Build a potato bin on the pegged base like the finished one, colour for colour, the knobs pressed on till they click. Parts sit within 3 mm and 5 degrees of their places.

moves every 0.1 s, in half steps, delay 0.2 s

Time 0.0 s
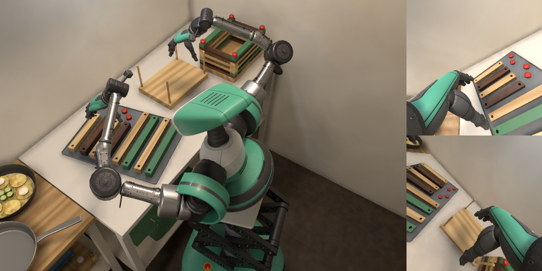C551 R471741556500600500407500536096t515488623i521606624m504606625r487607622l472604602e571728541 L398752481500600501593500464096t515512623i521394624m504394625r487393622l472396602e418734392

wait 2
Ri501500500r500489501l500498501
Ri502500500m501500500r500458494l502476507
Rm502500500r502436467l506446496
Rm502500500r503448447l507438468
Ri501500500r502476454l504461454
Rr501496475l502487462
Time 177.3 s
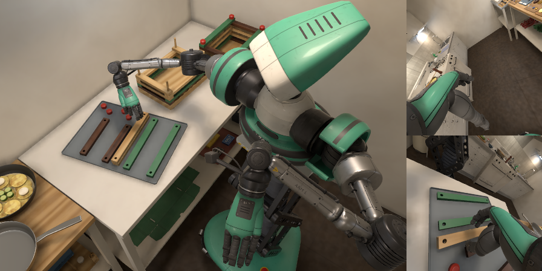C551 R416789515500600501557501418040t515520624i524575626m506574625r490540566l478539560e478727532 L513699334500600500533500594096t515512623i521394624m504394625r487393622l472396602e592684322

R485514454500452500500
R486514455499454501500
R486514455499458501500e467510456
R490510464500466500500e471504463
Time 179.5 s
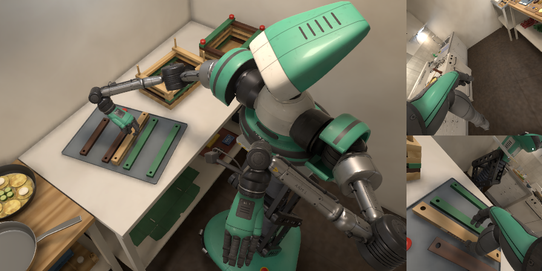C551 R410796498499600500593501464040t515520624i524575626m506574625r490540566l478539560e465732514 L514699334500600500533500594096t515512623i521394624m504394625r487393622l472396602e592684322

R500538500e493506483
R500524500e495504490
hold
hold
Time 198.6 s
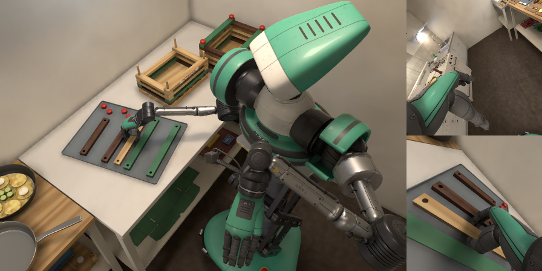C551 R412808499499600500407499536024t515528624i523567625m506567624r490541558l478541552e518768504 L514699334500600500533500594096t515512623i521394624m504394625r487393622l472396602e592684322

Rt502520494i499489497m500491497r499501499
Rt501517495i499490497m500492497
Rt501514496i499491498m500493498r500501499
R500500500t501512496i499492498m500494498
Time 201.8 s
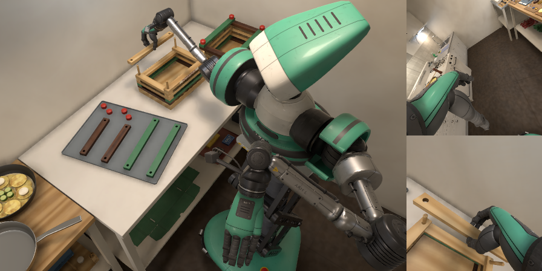C551 R430761607499600500421499562025t515527624i523567625m506567625r490543556l478542551e503742535 L513699334500600500533500594096t515512623i521394624m504394625r487393622l472396602e592684322

hold
hold
Rt501519494i499490497m500492497l501498503
hold
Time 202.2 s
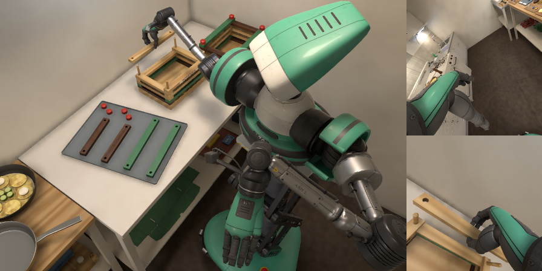C551 R430762610499600501422498562025t515527624i523567625m506567625r490543556l478542551e503741536 L513699334500600500533500594096t515512623i521394624m504394625r487393622l472396602e592684322

Rl501498503
Rl502498503
Ri499490498
Rl502498503
hold
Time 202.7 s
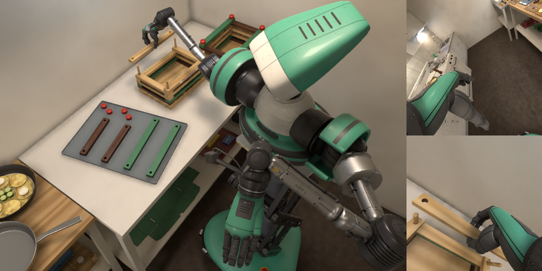C551 R430762610499600501422498562025t515527624i523567625m506567625r490543556l479539555e503741536 L513699334500600500533500594096t515512623i521394624m504394625r487393622l472396602e592684322

hold
hold
R510498492501502499500
R519498485
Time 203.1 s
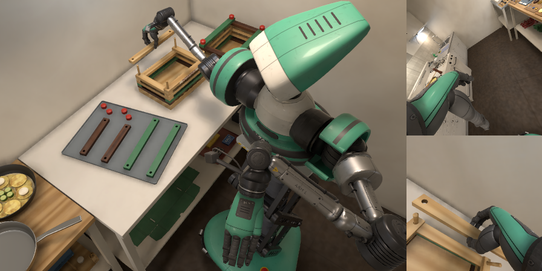C551 R430762610499600501422498562025t515527624i524567626m506567625r490543556l480537557e503741536 L513699334500600500533500594096t515512623i521394624m504394625r487393622l472396602e592684322

R523502483
R523506483501502499500
R515508489
R505510494
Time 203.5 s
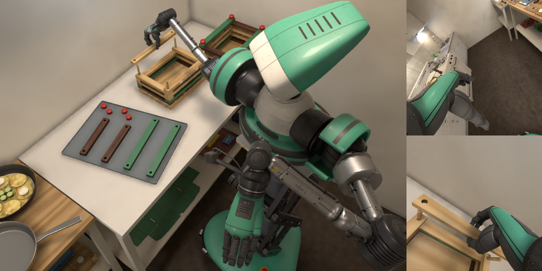C551 R434762607500600502423498563025t515527624i524567626m506567625r490543556l480537557e507745534 L513699334500600500533500594096t515512623i521394624m504394625r487393622l472396602e592684322

R500510497
R499508499
R499506501
hold
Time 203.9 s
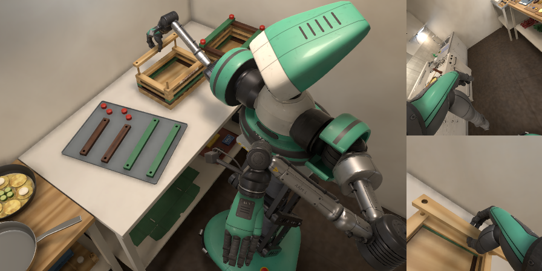C551 R435764606500600503423499564025t515527624i524567626m506567625r490543556l480537557e508746533 L513699334500600500533500594096t515512623i521394624m504394625r487393622l472396602e592684322

R501500501
R503502500
R504504498
R503502497
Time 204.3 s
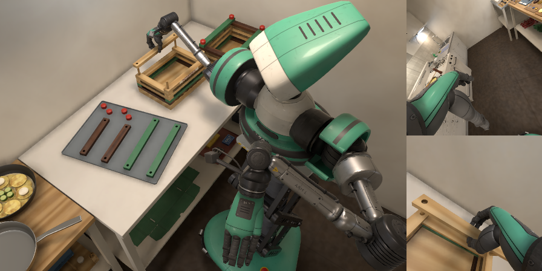C551 R435765606500600503423499564025t515527624i524567626m506567625r490543556l480537557e508746533 L513699334500600500533500594096t515512623i521394624m504394625r487393622l472396602e592684322

R501502499
R500502500
hold
hold
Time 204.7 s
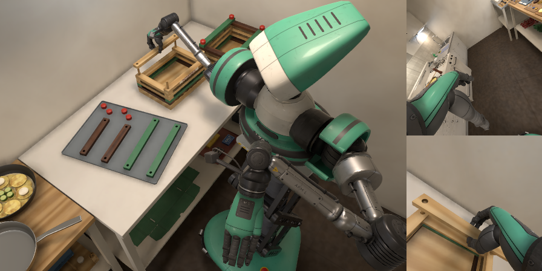C551 R436766606500600503423499564025t515527624i524567626m506567625r490543556l480537557e508747532 L513699334500600500533500594096t515512623i521394624m504394625r487393622l472396602e592684322

hold
R500512500499500501500
R500528500
R500544500
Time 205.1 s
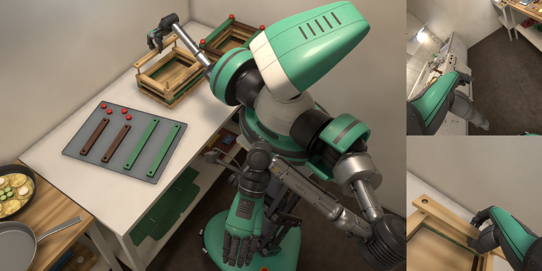C551 R436766606500600503423499564025t515527624i524567626m506567625r490543556l480537557e508747532 L513699334500600500533500594096t515512623i521394624m504394625r487393622l472396602e592684322

R500552500
R500546500
R500532500
R500516500
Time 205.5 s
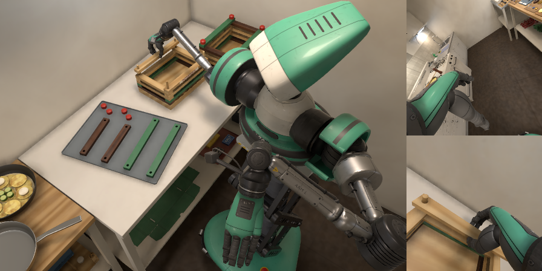C551 R436775606500600502423499564025t515527624i524567626m506567625r490543556l480537557e509749531 L513699334500600500533500594096t515512623i521394624m504394625r487393622l472396602e592684322

hold
hold
hold
R500500500t501514496i499492498m500494498l500499501
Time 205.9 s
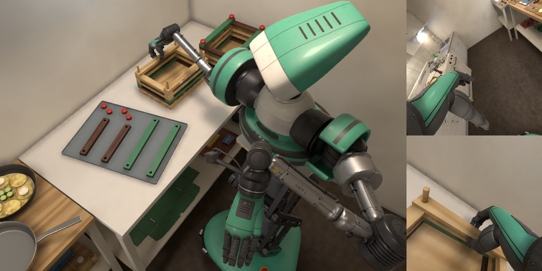C551 R436779606500600502423498564025t515527624i524567626m506567625r490543556l480537557e509750530 L514699334500600500533500594096t515512623i521394624m504394625r487393622l472396602e592684322

Rt500505499i500497499m500498499
R500498500t500499500i500501500m500501500l500501500
Rt500499500i500502500l500501499
Rt500498500i500502500m500502500
Rt500498500i500502500m500502500l501500500
Rt500495500i500506500m500506500r500499502
Rt500495500m500504500r500497503l500501501
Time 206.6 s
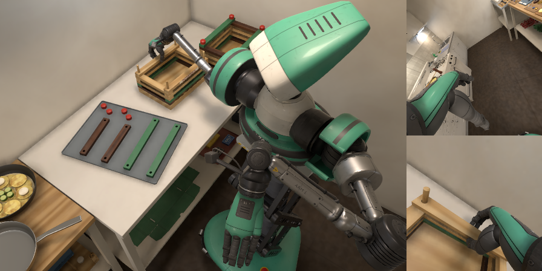C551 R436779606500600502423499564030t515525624i524569626m507569625r490543555l479537557e509750530 L513699334500600500533500594096t515512623i521394624m504394625r487393622l472396602e592684322

Rm500503500r500499505l500501502
R500498500r500499504
R500482497r500499507l500501501
R497464492r500499505l500501501
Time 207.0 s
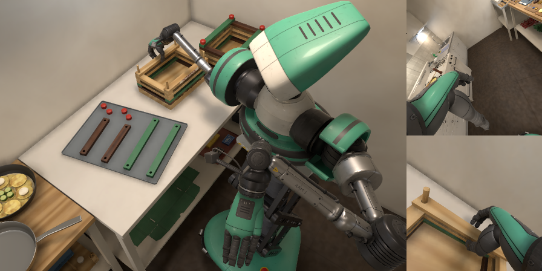C551 R436779606500600502423499564040t515520624i524575626m507574625r490541560l479538559e509750530 L513699334500600500533500594096t515512623i521394624m504394625r487393622l472396602e592684322

R488452468500498500500r500500504
R479448440499496499500r500500502
R469450415499494499500
R464456403500492500500
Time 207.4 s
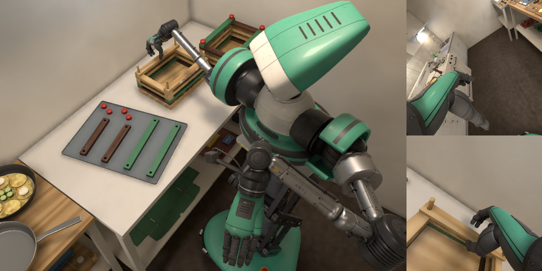C551 R433770599500600502422499563040t515519624i524575626m507574625r490540565l479539560e509751529 L514699334500600500533500594096t515512623i521394624m504394625r487393622l472396602e592684322

R459466396499490501500
R459476393497492500500
R459496393499492499500
R459516393499492499500
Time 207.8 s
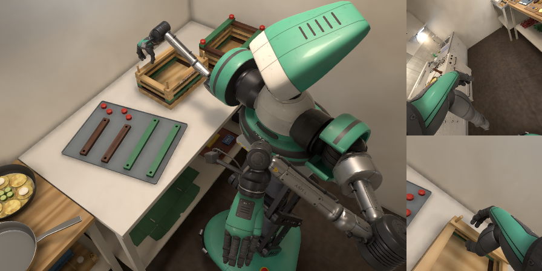C551 R425762577499600502419498558040t515519624i524575626m507574625r490540566l479539560e508755525 L513699334500600500533500594096t515512623i521394624m504394625r487393622l472396602e592684322

R459532393497492500500e503522473
R462540396497492500500
R462542396499490501500
R461542397500490500500
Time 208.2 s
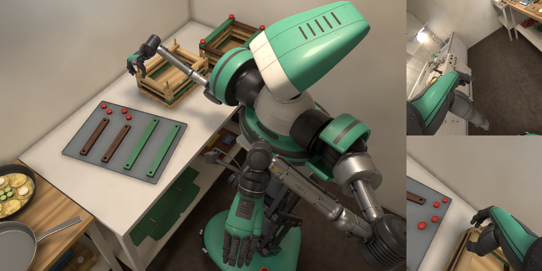C551 R417767557500600502416499554040t515519624i524575626m507574625r490540566l479539560e508758520 L513699334500600500533500594096t515512623i521394624m504394625r487393622l472396602e592684322

R462542399500492500500
R462542399499492501500
R462542399497492500500
R462542399499492499500
